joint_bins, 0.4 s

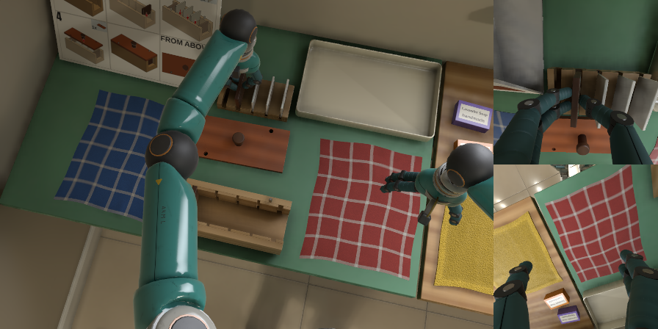R joints 105 34 -82 80 97 -83 -23, 507 -12 166, 0 0 -100, 0 100 0, 126, tips 0 -75 146, 12 74 147, -12 74 147. L joints 70 53 -41 41 -111 88 -74, 593 470 66, 1 0 -100, 32 -95 0, 8, tips 0 12 146, 12 -13 146, -12 -13 147. Torso joints 465. Base. Camera 129 166 1121, 26 17 -95, 51 -86 -1

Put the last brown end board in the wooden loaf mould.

128 128 128 128 128 128 128 255 128 128 128 128 128 128 128 128 128 128 128 128 128 128 128 128 0 128 120 123 128 134 125 128 134 125 128 128 128 128
